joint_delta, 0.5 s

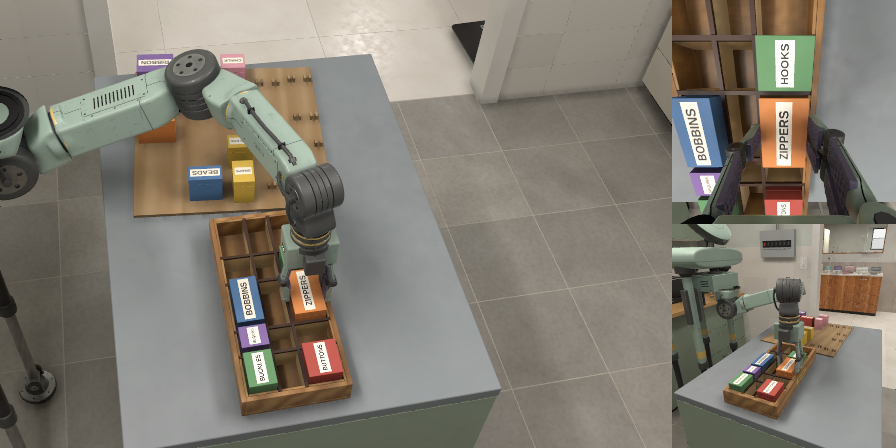R joints -10 106 83 82 -105 -99 16, 702 -309 950, 0 0 -100, 100 -1 0, 53. Torso joints 608. Base. Camera 462 -1129 2136, 21 61 -76, 97 -23 8

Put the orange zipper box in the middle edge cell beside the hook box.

R500499500500500500500515 B500500500
